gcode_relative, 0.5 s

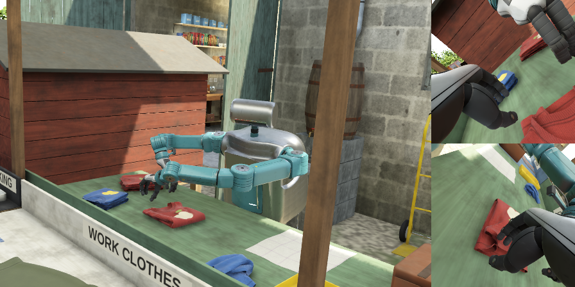R 459 -205 88, 0 0 -100, 19 98 0, 32, tips 14 23 124, 22 70 125, 4 70 125. L 597 -178 86, 2 -34 -94, -5 94 -34, 33, tips 15 -23 124, 22 -71 126, 4 -71 125. Base. Camera 1670 1322 718, -68 -70 -20, -72 69 6

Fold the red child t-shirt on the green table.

T1 G91 G1 X19.0 Y34.0 Z13.3 A1.5 B-0.8 C-17.6 S35.0
T1 M100 (thumb) 0.7 -1.1 0.0
T1 M100 (index) -1.0 0.9 0.0
T1 M100 (middle) 0.0 0.9 0.0
T2 G91 G1 X1.3 Y43.3 Z5.9 A-1.3 B-0.2 C-1.3 S35.7
T2 M100 (thumb) -0.1 1.3 0.0
T2 M100 (index) 0.0 -1.1 0.0
T2 M100 (middle) 0.0 -0.9 0.0
